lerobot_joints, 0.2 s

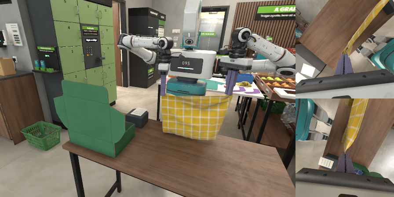R joints 118 23 -97 101 115 -89 152, 401 -58 268, 0 1 -100, 97 24 1, 2. L joints 108 60 -74 117 114 -113 -151, 350 262 312, 0 0 -100, -58 -82 0, 2. Torso joints 402. Base. Camera 1186 205 558, -85 -38 -36, -42 91 2
{"right_j1.pos": 117.6, "right_j2.pos": 23.5, "right_j3.pos": -96.8, "right_j4.pos": 101.1, "right_j5.pos": 115.4, "right_j6.pos": -89.3, "right_j7.pos": 152.0, "right_grip.pos": 2, "left_j1.pos": 108.0, "left_j2.pos": 59.6, "left_j3.pos": -73.9, "left_j4.pos": 117.2, "left_j5.pos": 114.0, "left_j6.pos": -113.0, "left_j7.pos": -151.3, "left_grip.pos": 2, "t1.pos": 402.2, "forward.pos": 0.0, "left.pos": 0.0, "turn_left.pos": 0.0}

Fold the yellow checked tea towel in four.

{"right_j1.pos": 120.7, "right_j2.pos": 25.7, "right_j3.pos": -95.7, "right_j4.pos": 102.8, "right_j5.pos": 118.5, "right_j6.pos": -91.6, "right_j7.pos": 157.0, "right_grip.pos": 2, "left_j1.pos": 111.8, "left_j2.pos": 59.7, "left_j3.pos": -76.7, "left_j4.pos": 114.9, "left_j5.pos": 114.9, "left_j6.pos": -113.6, "left_j7.pos": -153.9, "left_grip.pos": 2, "t1.pos": 402.0, "forward.pos": -0.2, "left.pos": 0.0, "turn_left.pos": 0.0}
